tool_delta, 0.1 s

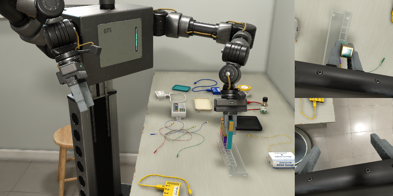R -177 378 852, 33 90 -28, 3 -30 -95, 110. L 297 588 1068, -1 93 -37, -100 0 3, 15. Camera 1500, 0 39 92, 100 1 0

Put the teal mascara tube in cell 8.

R500500500500500500500 L498500505500500500485
